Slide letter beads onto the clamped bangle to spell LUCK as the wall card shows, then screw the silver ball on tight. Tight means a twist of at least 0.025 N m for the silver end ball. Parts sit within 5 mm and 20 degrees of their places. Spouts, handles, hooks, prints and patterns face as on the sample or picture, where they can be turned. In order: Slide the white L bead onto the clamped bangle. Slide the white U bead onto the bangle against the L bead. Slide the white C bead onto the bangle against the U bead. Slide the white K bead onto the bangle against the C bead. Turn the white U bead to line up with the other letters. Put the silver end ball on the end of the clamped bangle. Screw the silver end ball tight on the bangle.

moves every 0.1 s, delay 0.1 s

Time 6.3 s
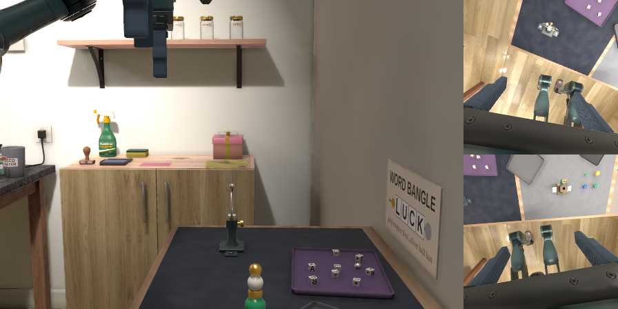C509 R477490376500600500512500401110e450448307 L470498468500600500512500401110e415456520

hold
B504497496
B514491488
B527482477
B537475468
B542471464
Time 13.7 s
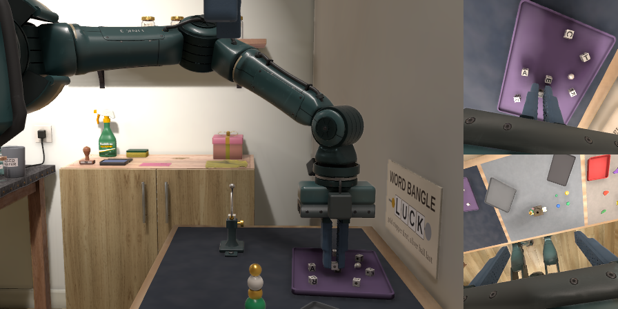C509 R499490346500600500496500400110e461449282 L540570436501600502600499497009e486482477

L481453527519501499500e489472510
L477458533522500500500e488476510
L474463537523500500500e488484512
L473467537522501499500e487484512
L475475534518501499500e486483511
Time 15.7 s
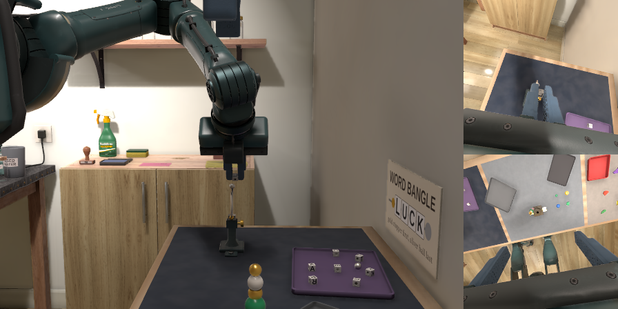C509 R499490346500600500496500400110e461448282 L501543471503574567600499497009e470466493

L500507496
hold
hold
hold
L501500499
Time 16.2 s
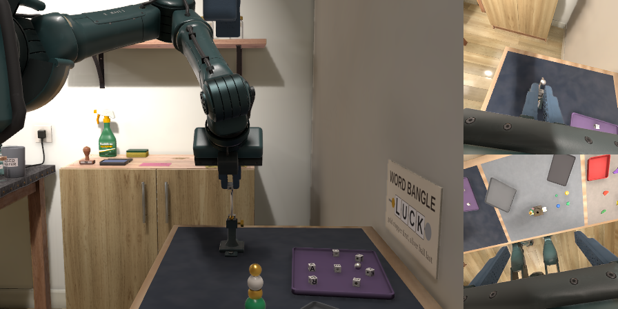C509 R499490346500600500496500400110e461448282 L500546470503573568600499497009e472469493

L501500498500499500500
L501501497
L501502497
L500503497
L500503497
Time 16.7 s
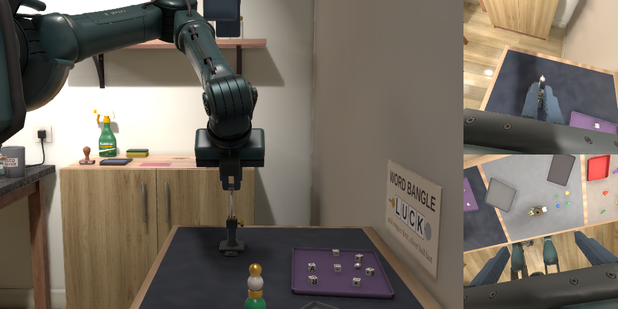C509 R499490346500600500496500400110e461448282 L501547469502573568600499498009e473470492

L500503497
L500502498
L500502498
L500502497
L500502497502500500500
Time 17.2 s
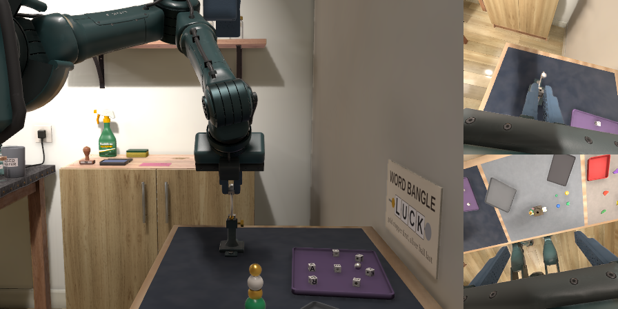C509 R499490346500600500496500400110e461448282 L500548468502573568600499498009e474470491

L500502498505500499500
L500502498506500499500
L500502498507500500500
L500501499506500500500
L500501499
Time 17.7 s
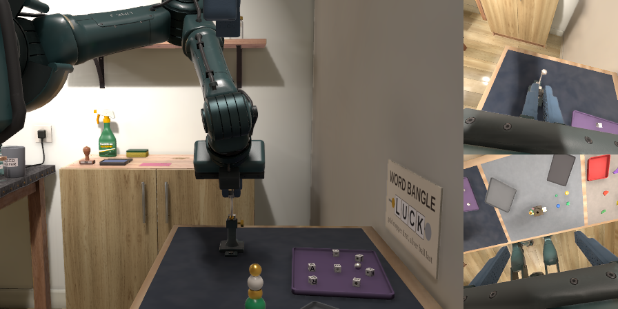C509 R499490346500600500496500400110e461448282 L501549466503567574600499497009e478471485

hold
hold
L500500500500500500505
hold
hold
hold
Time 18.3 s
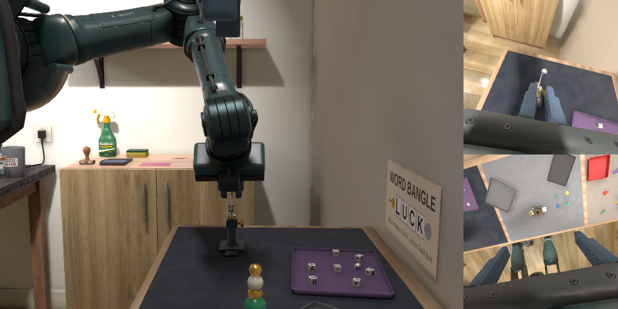C509 R499490346500600500496500400110e461448282 L501549466503565576600498498014e479472484

hold
hold
L505497493499500501500
L512495484497501501500
L523498475492503502500
L532503470487504505500
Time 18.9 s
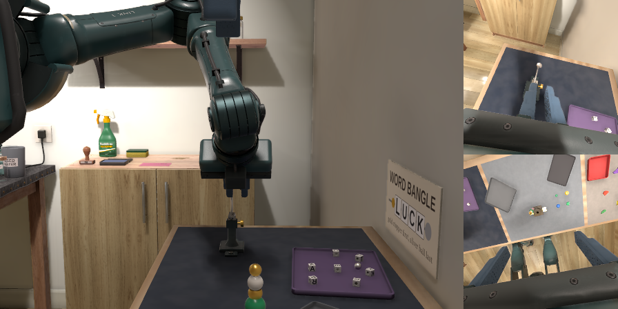C509 R499490346500600500496500400110e461448282 L504548461503568573600500496014e481471482

L537507469483505506500e506503491
L537509470480507505500e505505493
L536510471479508505500e503508498
L535511473479508505500e503511499
L535512474479508504500
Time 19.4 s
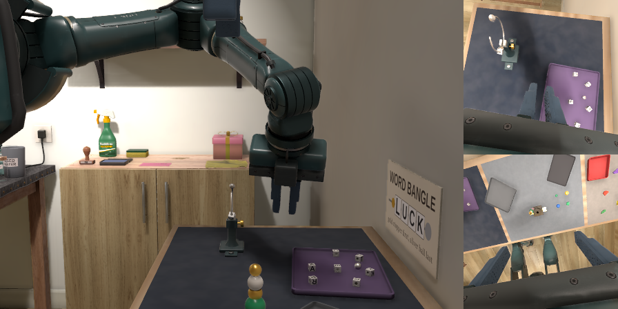C509 R499490346500600500496500400110e461448282 L524552445502589546598507483014e484474478

L534513474479509503500
L534516473480509502500
L534518474481508502500
L529520478485506501500
L521521483489505500500
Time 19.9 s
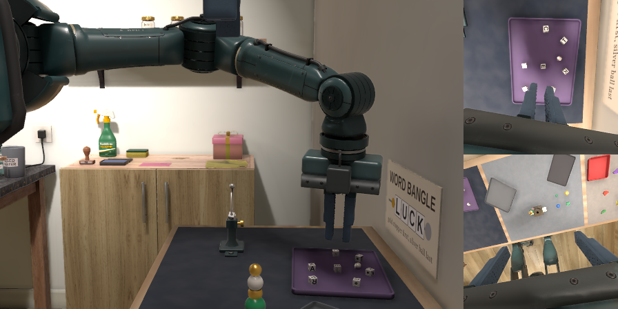C509 R499490346500600500496500400110e461448282 L543560431500599510594503467014e487484474

L513519489492504500500
L507515495495502500500
L502509498
L500503500
hold
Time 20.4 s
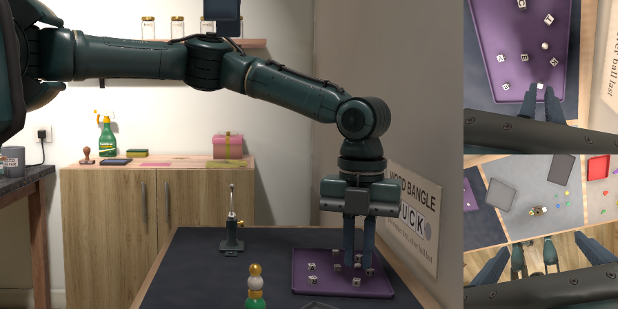C509 R499490346500600500496500400110e461448282 L548568427500600500593500462014e489492470

hold
L500504500e499498500
L500508500
L500509500
L500509500499499500500
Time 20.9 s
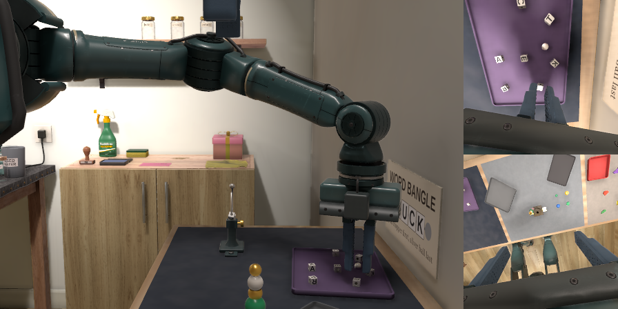C509 R499490346500600500496500400110e461449282 L548570427500600500593500462014e489492469

L499509500
L499509500500500500500
L500507500
L500504500
L500502500
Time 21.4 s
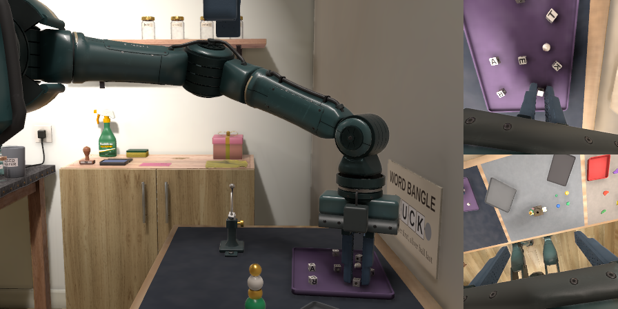C509 R499490346500600500496500400110e461448282 L548574427500600500593499463014e490495469

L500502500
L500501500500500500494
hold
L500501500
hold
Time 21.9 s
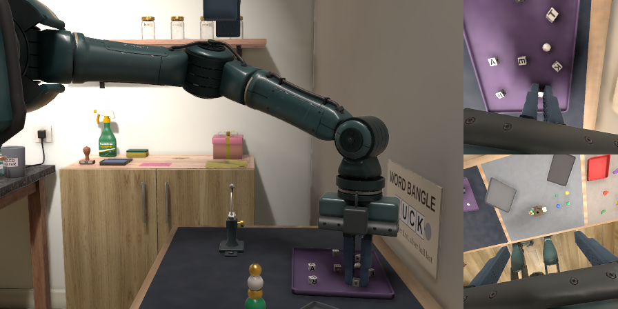C509 R499490346500600500496500400110e461448282 L547575427501600500593499463009e490495469

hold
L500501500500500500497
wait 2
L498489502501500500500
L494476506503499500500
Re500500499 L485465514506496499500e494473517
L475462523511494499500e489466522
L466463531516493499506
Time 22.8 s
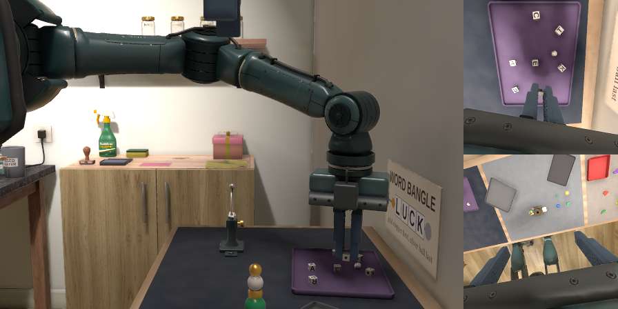C509 R499490346500600500496500400110e461448282 L543564431502600507594501466010e488489473

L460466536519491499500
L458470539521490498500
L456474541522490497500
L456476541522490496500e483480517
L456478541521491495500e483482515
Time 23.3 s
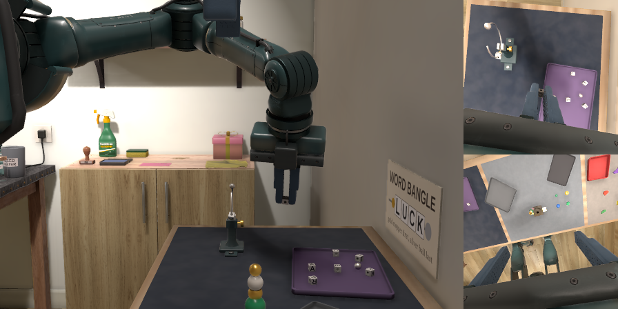C509 R499490346500600500496500400110e461449282 L521547451502591542599505484010e479474485

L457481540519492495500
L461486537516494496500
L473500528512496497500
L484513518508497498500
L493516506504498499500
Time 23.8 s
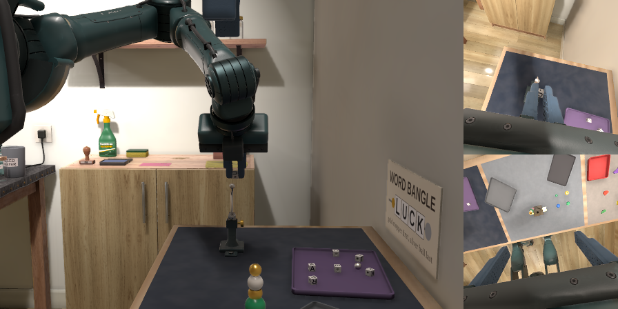C509 R499490346500600500496500400110e461449282 L502542470503575567600499496010e470469494

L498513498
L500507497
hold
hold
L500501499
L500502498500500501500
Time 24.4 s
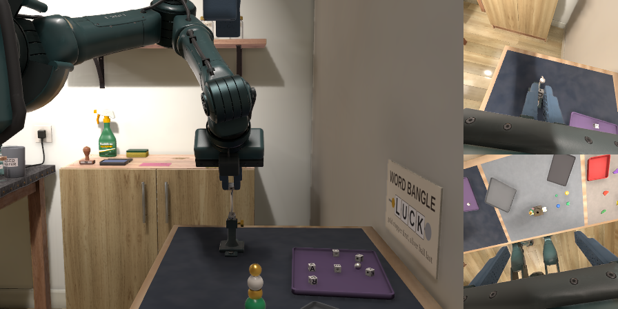C509 R499490346500600500496500400110e461449282 L501547470503573568600499497010e472472494

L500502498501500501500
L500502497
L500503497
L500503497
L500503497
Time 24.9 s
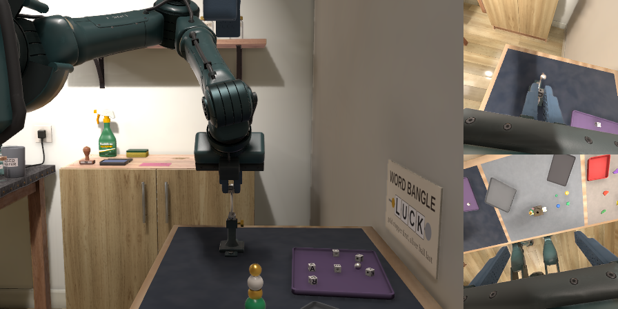C509 R499490346500600500496500400110e461449282 L501548468502573569600499497010e473473492

L500503497
L500502497
L500502498503500500500
L500502498506500500500e510499487
L500502498507500500500
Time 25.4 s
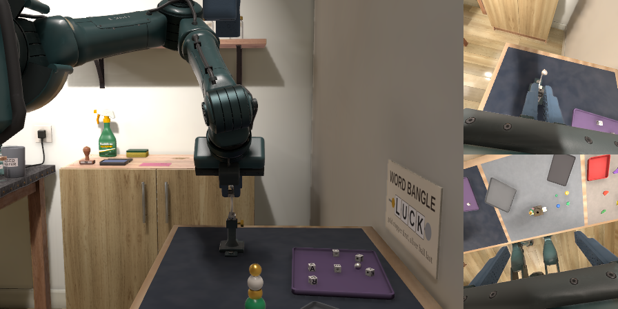C509 R499490346500600500496500400110e461449282 L501549467502570571600500497010e476473490

L500501498506500500500
L500501499504500500500
hold
hold
hold
L500500500500500500510
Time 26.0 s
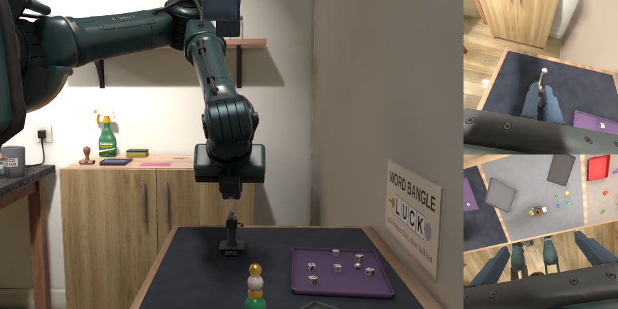C509 R499490346500600500496500400110e461449282 L501550466502565576600500497010e480474485

L500500500500500500505
hold
hold
hold
hold
L507497496499503503500
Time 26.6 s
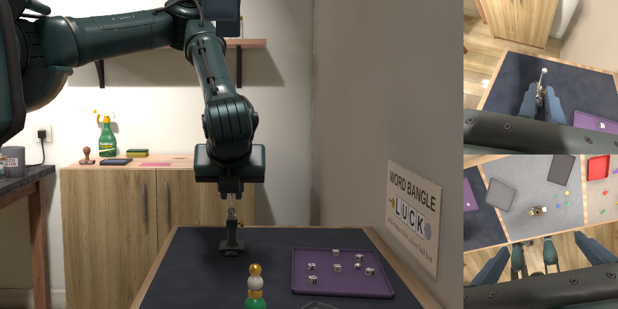C509 R499490346500600500496500400110e461449282 L501550466502565576600500497015e480474485

L516495491497507508500
L523497490494515517500
L531500491491523522497
L525505495491527526500
L522506497490529526500e498497502
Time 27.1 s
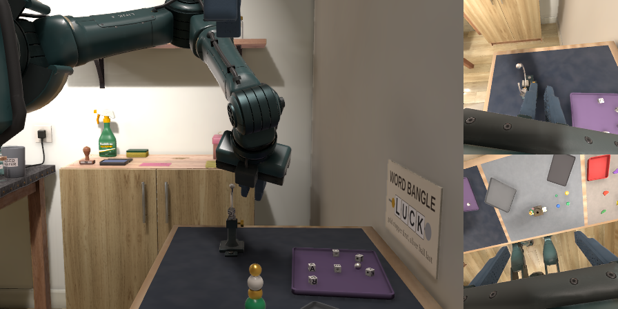C509 R499490346500600500496500400110e461449282 L511549462502573569592526470014e480473483

L521505497490530525500
L520505497490531523500
L518506497490532522500
L518506497490533521500e497510508
L517505498490533519500e497511508
